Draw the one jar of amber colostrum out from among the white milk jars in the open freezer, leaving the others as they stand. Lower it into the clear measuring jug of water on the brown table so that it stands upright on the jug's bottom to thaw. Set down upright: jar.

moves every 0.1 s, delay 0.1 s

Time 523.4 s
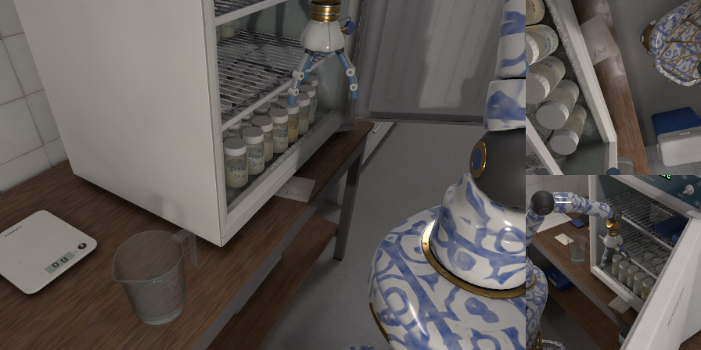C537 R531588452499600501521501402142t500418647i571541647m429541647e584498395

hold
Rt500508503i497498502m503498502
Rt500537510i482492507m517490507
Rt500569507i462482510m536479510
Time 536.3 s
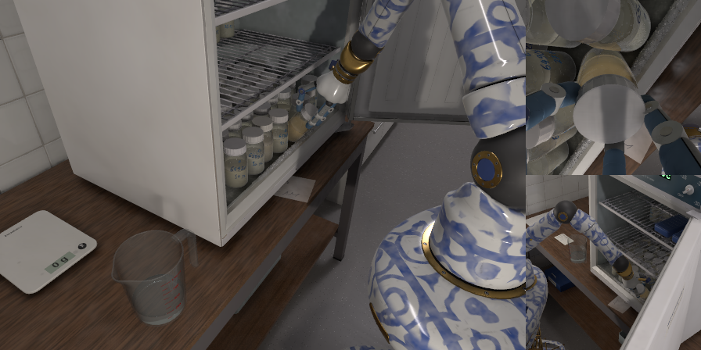C537 R535624487459587527574549454042t500462648i516522656m482512656e569513411

R504494497
R510486494499500499500
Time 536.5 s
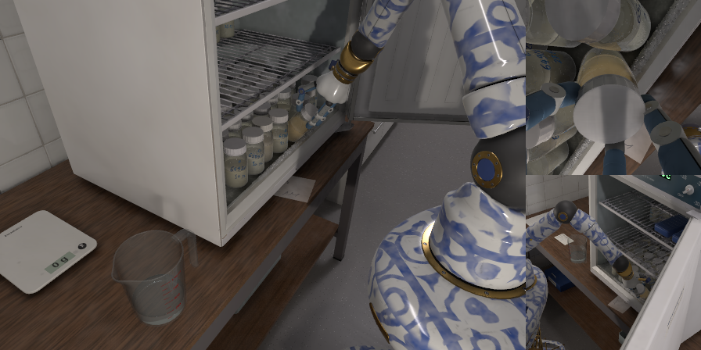C537 R535624487459587527574549454042t500462648i516522657m482512656e569513411

R520477488497500495500
R527473481495499491500
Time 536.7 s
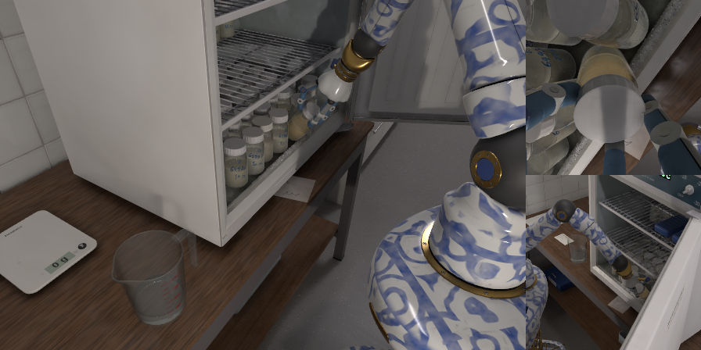C537 R536621486459588526574548453042t500462648i517522657m482512656e569511410

R524472470495496489500
R518474460496492489500e500474466
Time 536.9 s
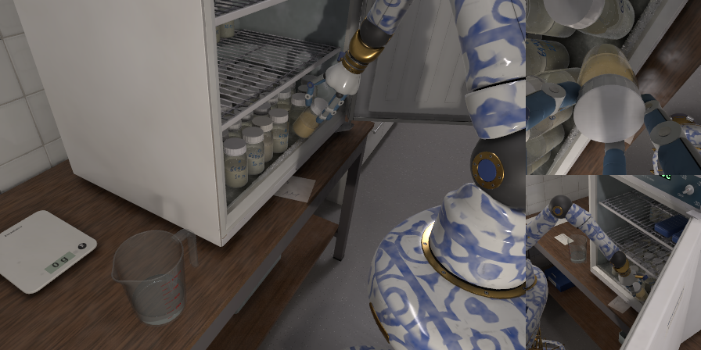C537 R542616482464591523577542452042t500462648i517523657m483512656e568507405

R509478451498487489500
R500483447499485490500
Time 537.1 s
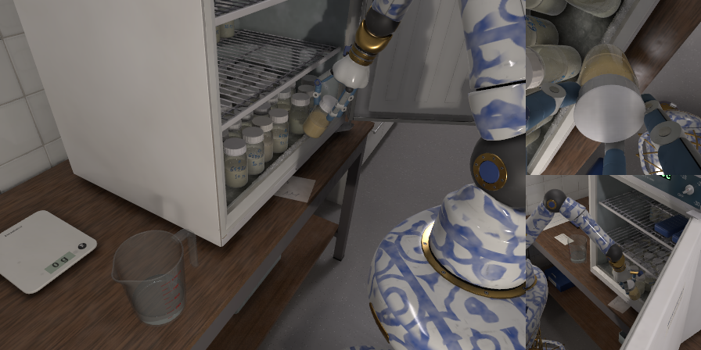C537 R546611474471594519582535455042t500462648i517523657m483512656e568502398

R491487445499485491500
R485489445499486492500
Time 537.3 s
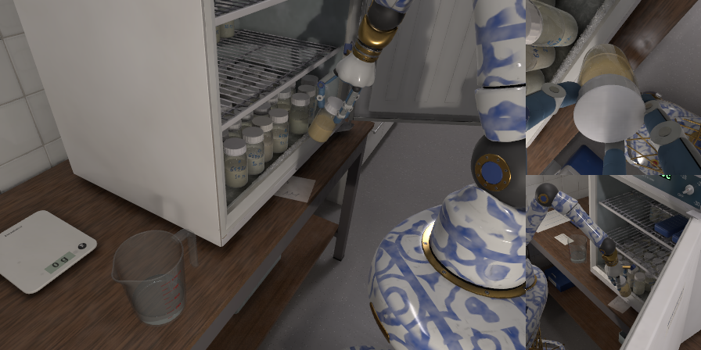C537 R547607463476596516589529464042t500462648i517523657m483512656e568497389

R480491447499488494500
R474494449498491495500
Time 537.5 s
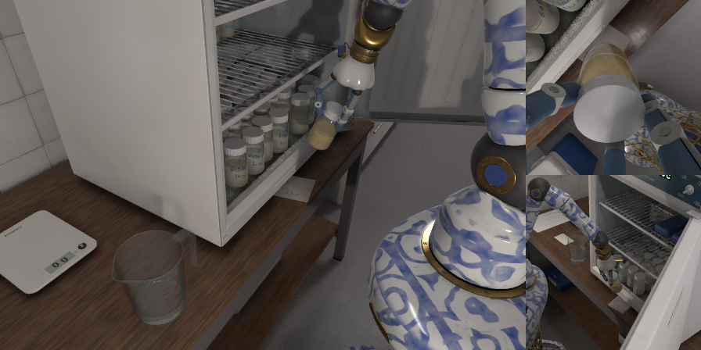C537 R544605451480597514593523473042t500462648i517522657m483512656e568493381

R470496450498492495500
R469496451498493496500
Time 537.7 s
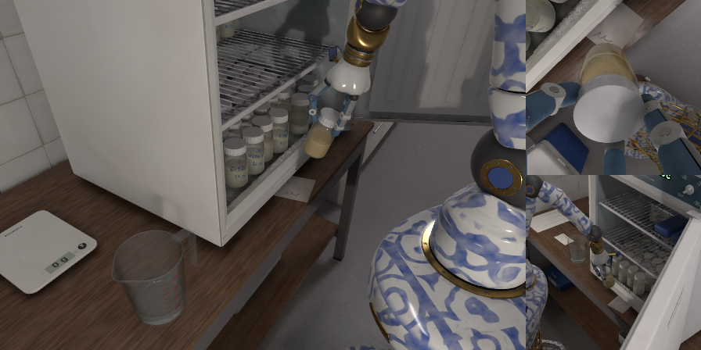C537 R539604441482598512596520479042t500462648i517522657m483512656e569490374

R469496452499493496500
R469496452499493496500
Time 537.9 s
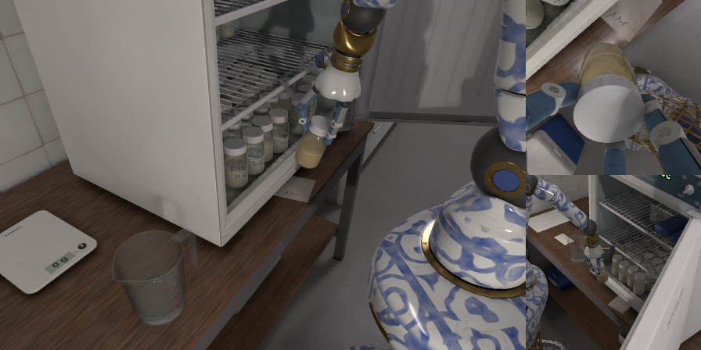C537 R532603430485598510597516484042t500462648i517522657m483512656e569489368

R469497452498493496500
R469497452498493497500
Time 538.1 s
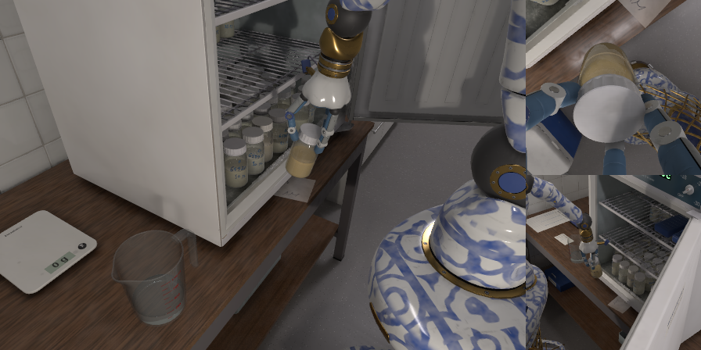C537 R526603420488599509599513489042t500462648i517522657m483512656e570488364

R470497453498493497500
R470496453498494497500
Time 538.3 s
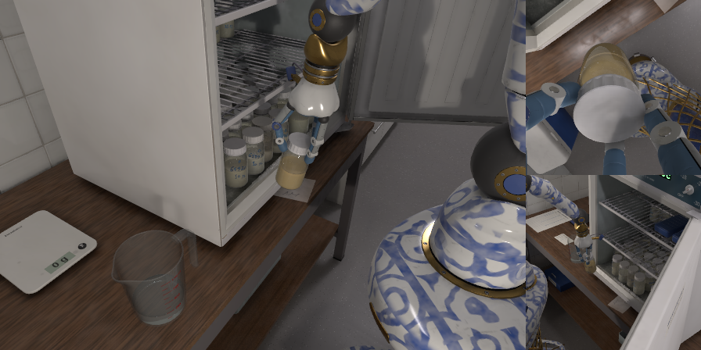C537 R519602410490599507599510494042t500462648i517522657m483512656e570488361

R469496452498494496500
R469496452498493497500
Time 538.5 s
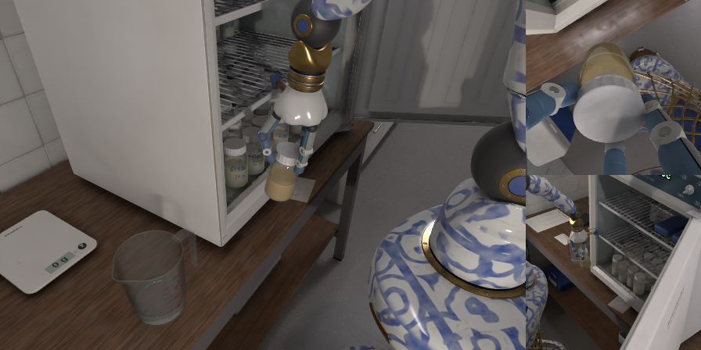C537 R513602400492600506600508498042t500462648i517522657m483512656e569488359

R469496453497493497500
R469497453497493497500
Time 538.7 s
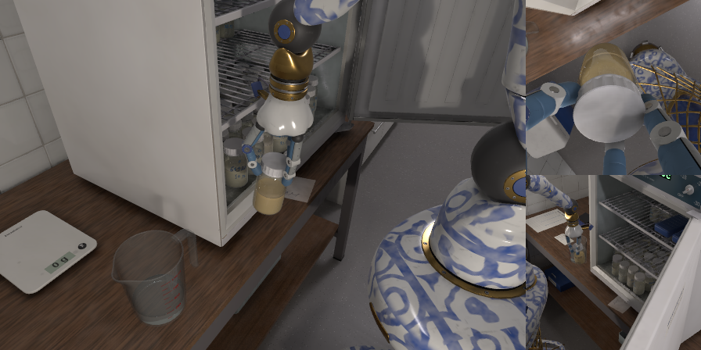C537 R506601390495600505600505503042t500462648i517522657m483512656e567488358

R465497456498494497500
R461497460498494498500
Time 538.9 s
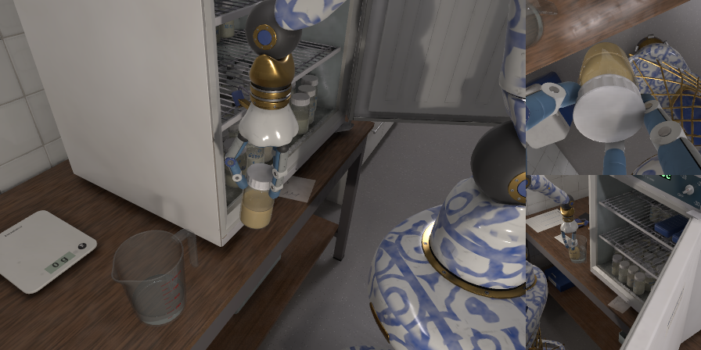C537 R500601380497600503600502508042t500462648i517522657m483512656e563489357

R456498469498495498500e468511503
R452499478498496499500
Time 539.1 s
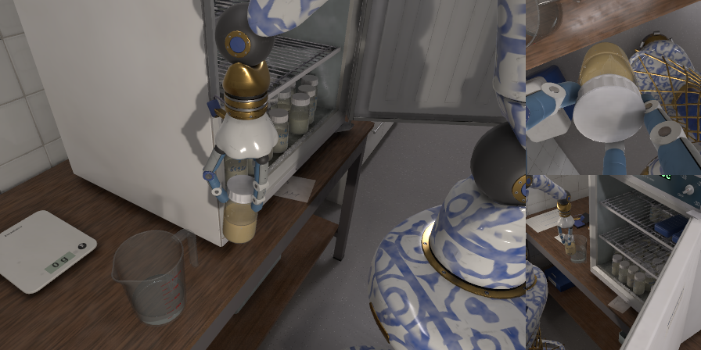C537 R492600371500600502599500512042t500462648i517522657m483512656e557490356

R449500490
R448500497499499500500
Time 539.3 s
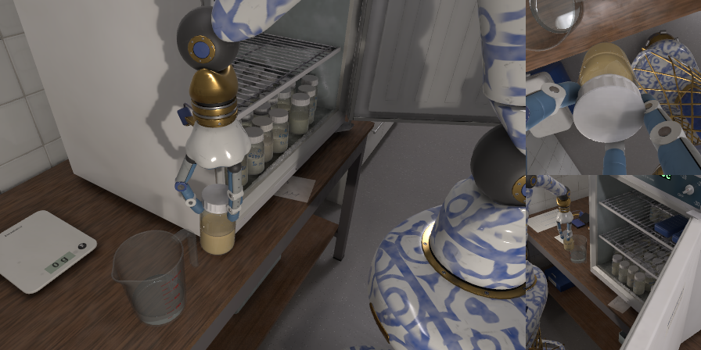C537 R482600366501600501599499515042t500462648i517522657m483512656e550493358

R448501503
R450501506
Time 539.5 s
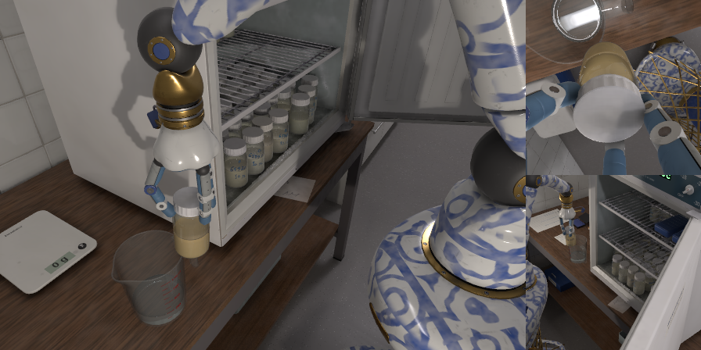C537 R471600365502600500599498516042t500462648i517522657m483512656e541497358

R461501506
R473500504
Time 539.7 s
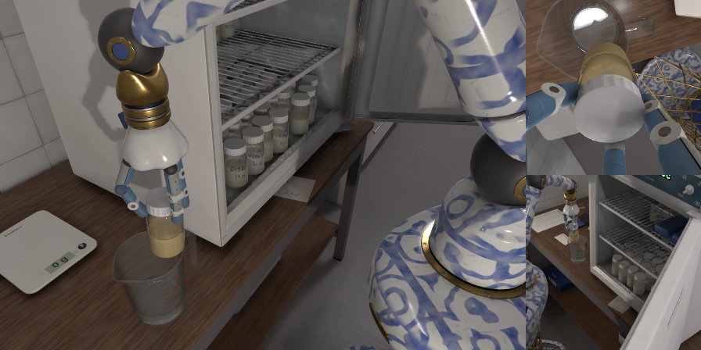C537 R461600366502600500599498516042t500462648i517522657m483512656e533503359

R486499503
R495499502
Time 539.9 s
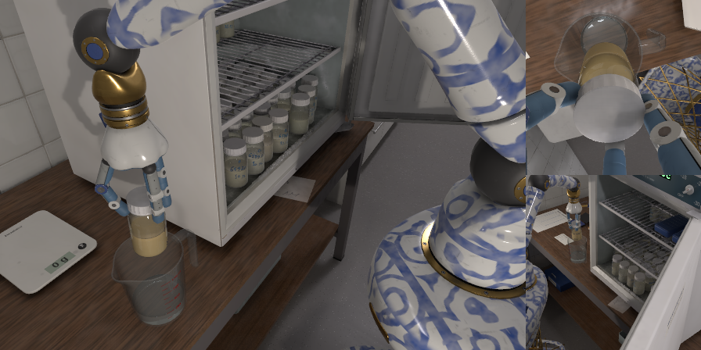C537 R455601366502600499599498516042t500462648i517522657m483512656e528507360

hold
hold
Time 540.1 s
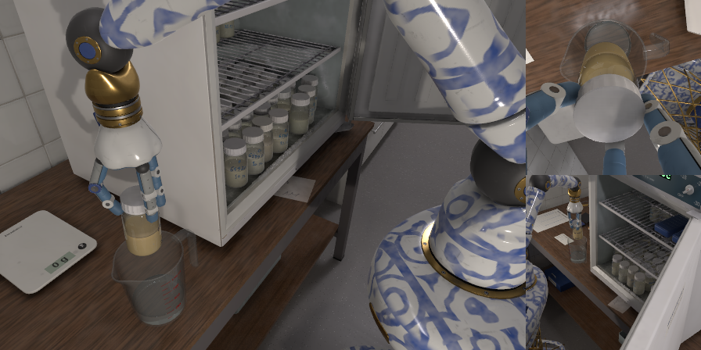C537 R453601367502600500599498516042t500462648i517522657m483512656e527507360

R500499500
R500501500500500501500
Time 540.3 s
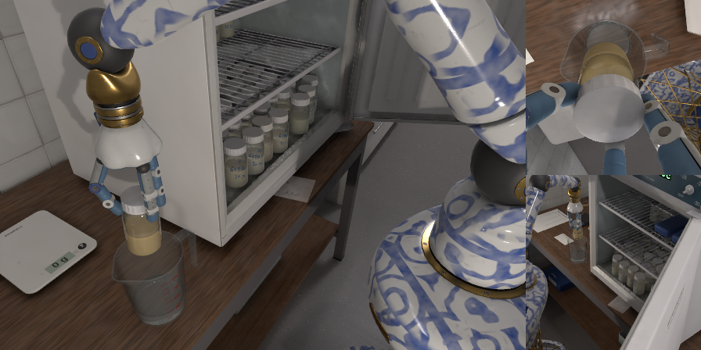C537 R453601367501600500599499516042t500462648i517522657m483512656e527507360

R501508500
R502518499499500500500
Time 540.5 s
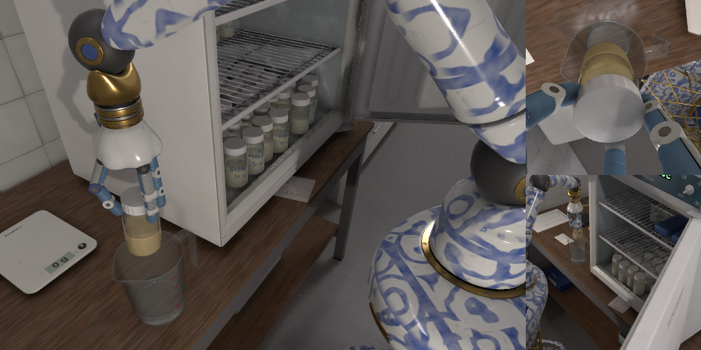C537 R453601367501600500599499516042t500462648i517522657m483512656e528507360

R503530498498500500500e492508507
R503538498498500501500e490510506
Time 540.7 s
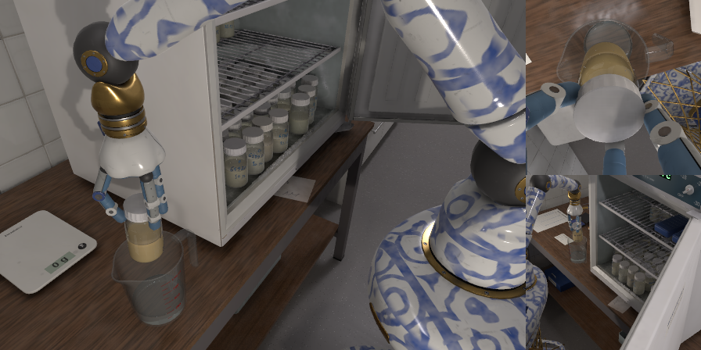C537 R454606366501600499599499516042t500462648i517522657m483512656e527508360

R503541499e487513499
R502541499e484515494
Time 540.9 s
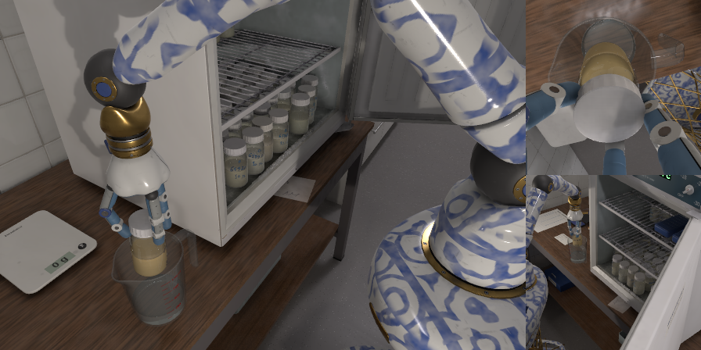C537 R454615366501600497599500516042t500462648i517522657m483512656e524510362

R501539499500500500500e483517492
R500535500e485516494
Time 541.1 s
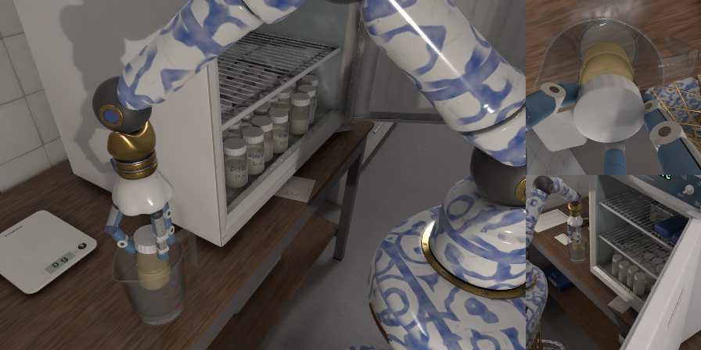C537 R455624366501600497599500516042t500462648i517522657m483512656e521513360

R500528500e488514497
R500521500
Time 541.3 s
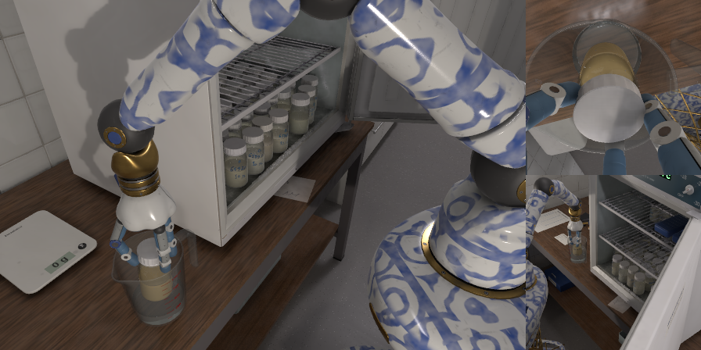C537 R455631366501600497599499516042t500462648i517522657m483512656e518517359

R500517499
R501514499
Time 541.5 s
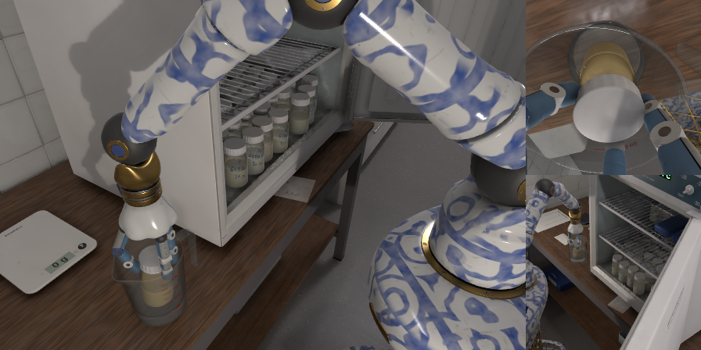C537 R454636366501600497599499516042t500462648i517522657m483512656e516520359

R501511500
R501507500
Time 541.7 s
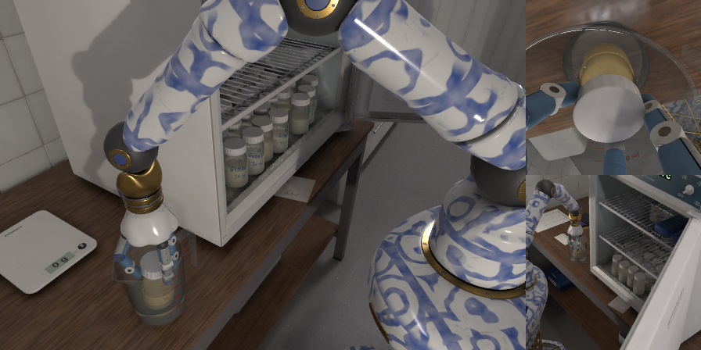C537 R455639366501600497599500516042t500462648i517522657m483512656e515521359

R500503500
hold
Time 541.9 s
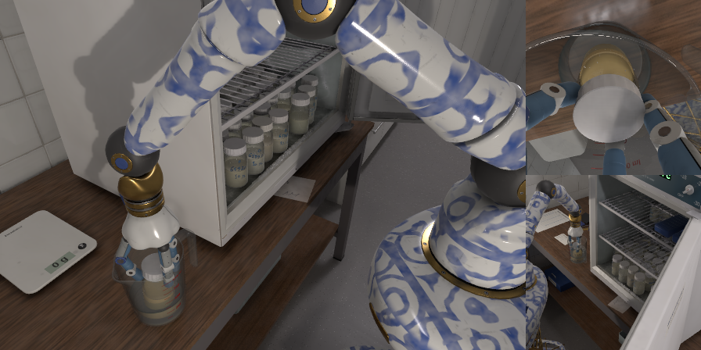C537 R455640366501600497599500516041t500462648i517522657m483511656e514522359

hold
hold
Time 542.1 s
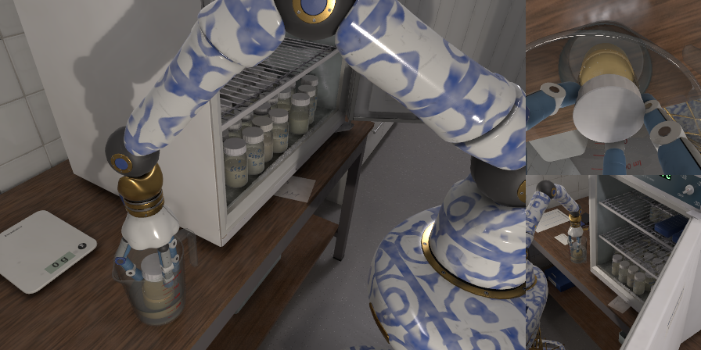C537 R455640366501600497599500516041t500462648i517522657m483511656e514522359

hold
hold
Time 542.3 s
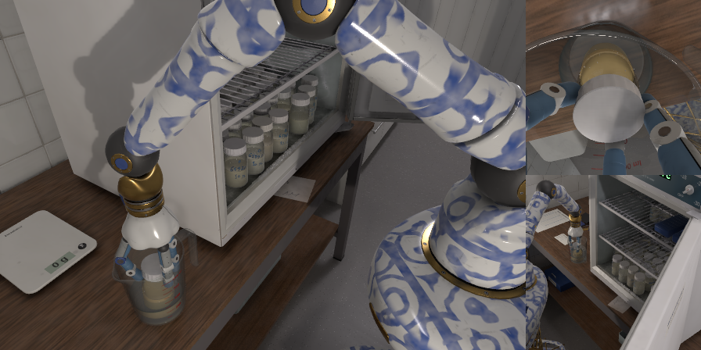C537 R455640366501600497599500516041t500462648i517522657m483511656e514522359

Rt500481500
Rt500474500
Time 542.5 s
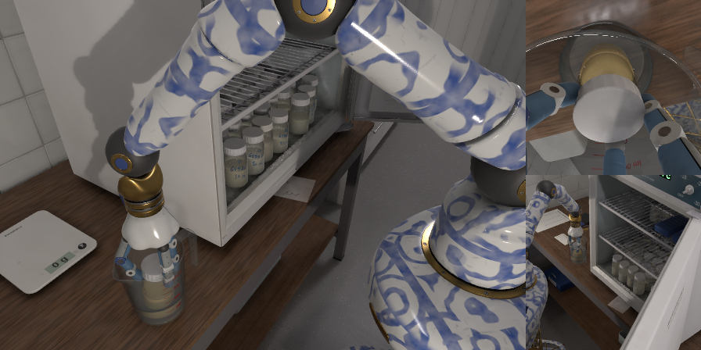C537 R455640366501600497599500516041t500462648i517522657m483511656e514522359

Rt500474499m504498499
Rt500478496m501500500
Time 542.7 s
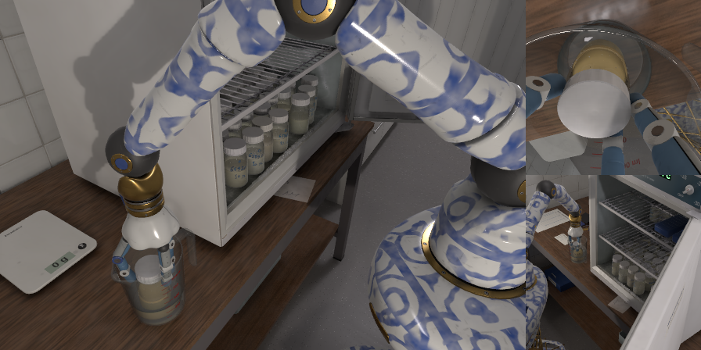C537 R455640366501600497599500516041t500444648i512511655m487506655e514522359

Rt500486495
Rt500490494
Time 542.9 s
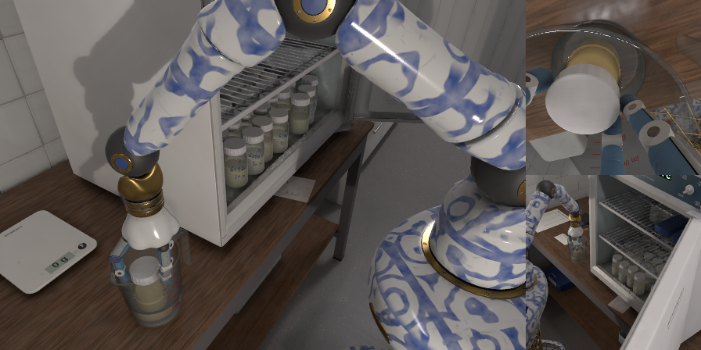C537 R455640366501600497599499516044t500435647i510508655m488505654e514522359

hold
hold
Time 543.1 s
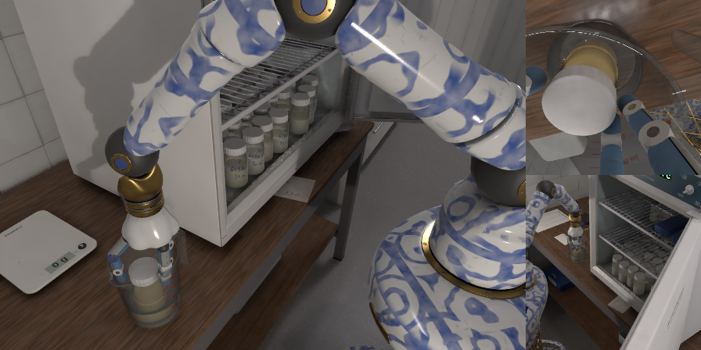C537 R455640366501600497599499516045t500433644i509508655m488504654e514522359

hold
R502497500
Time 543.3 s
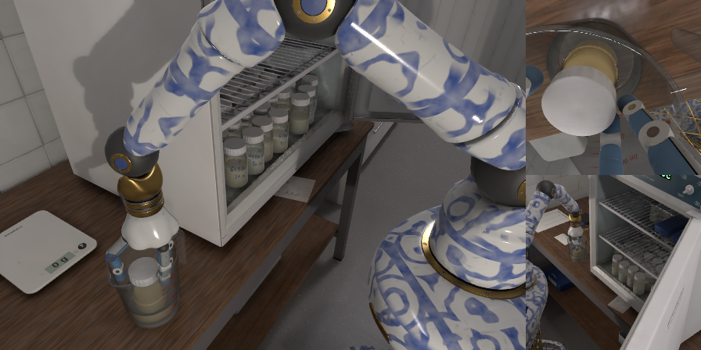C537 R455640366501600497599499516046t500431643i509508655m489503654e514522359

R504492501
R504484501t500507505
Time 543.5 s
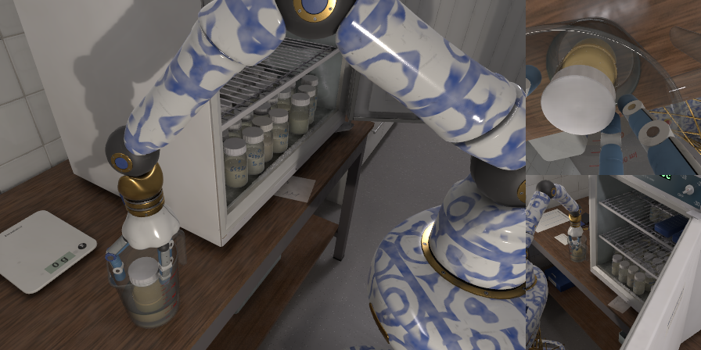C537 R455639366501600497599500516048t500429642i509508655m489504654e514522359

R503477501
R502469501t500506504
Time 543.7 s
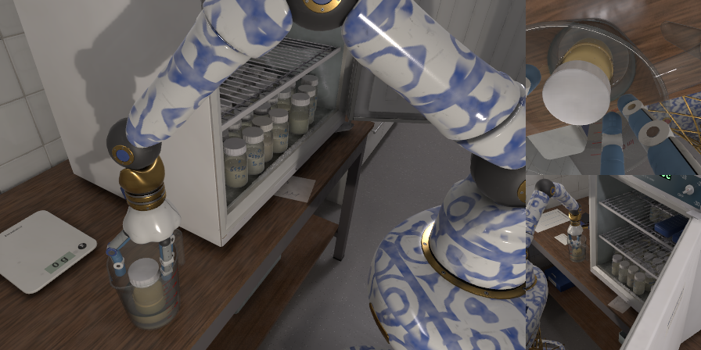C537 R456635366501600497599500516046t500432644i509508654m488506655e516520359

R501463501t500501501
R500457500
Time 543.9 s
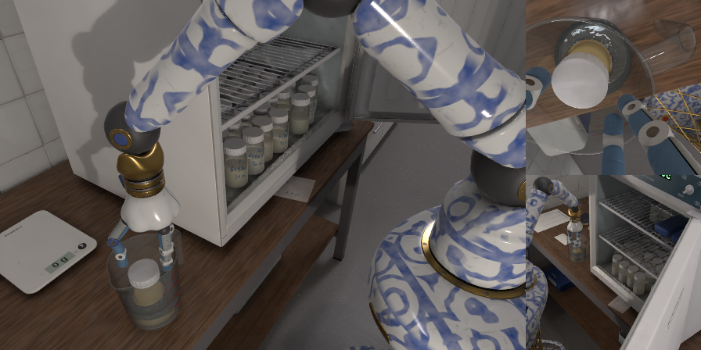C537 R456628366501600497599500516044t500436647i509508654m487507655e518516358

R500456500
R500463501
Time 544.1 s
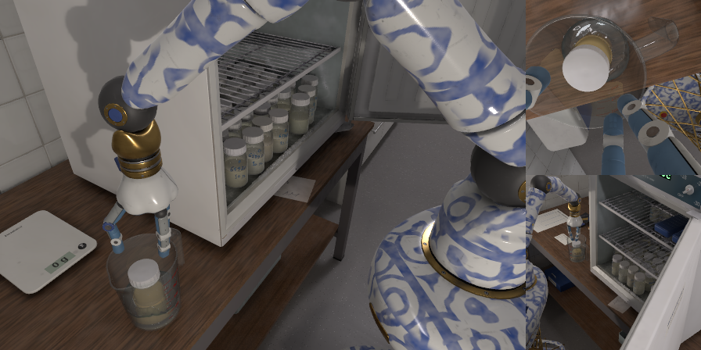C537 R456619366500600497599500516045t500435647i509508654m487507655e522512358

R500474501
R500487501
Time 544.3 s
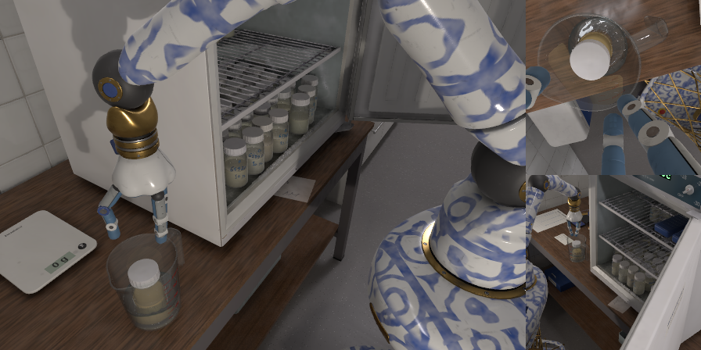C537 R456612366500600497599500516045t500435647i509508654m487507655e525509357

hold
R500499500
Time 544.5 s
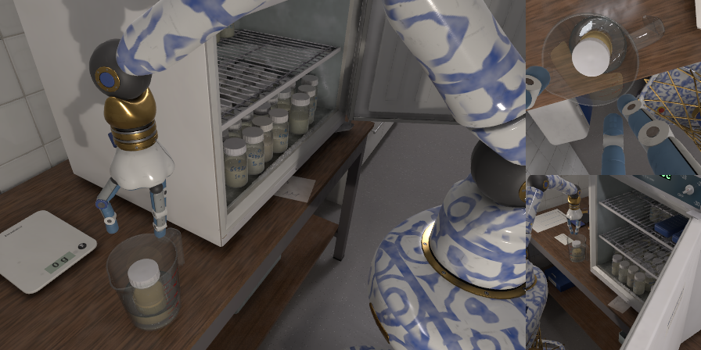C537 R456610366501600497599500516045t500435647i509508654m487507655e526508357

hold
hold
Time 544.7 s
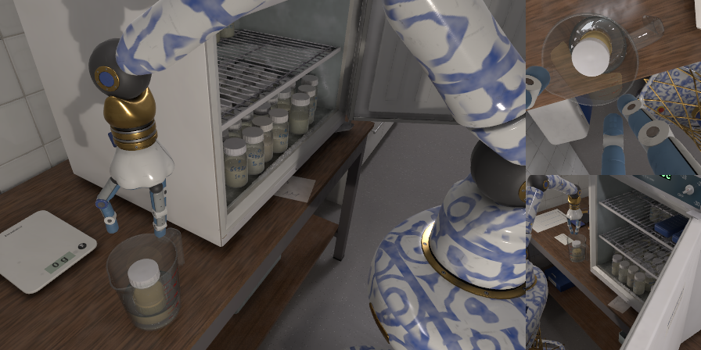C537 R456610366501600497599500516045t500435647i509508654m487507655e526508357

hold
hold
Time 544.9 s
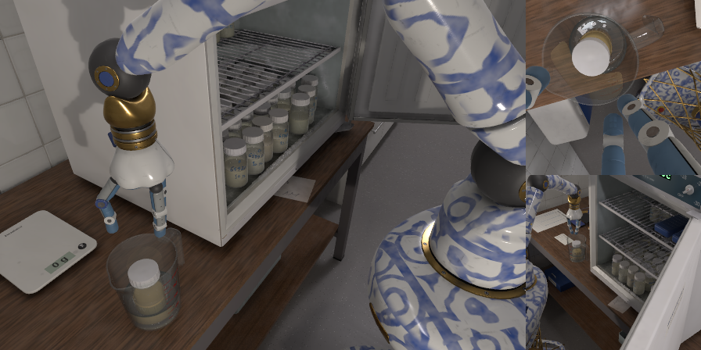C537 R456610366501600497599500516045t500435647i509508654m487507655e526508357

hold
hold
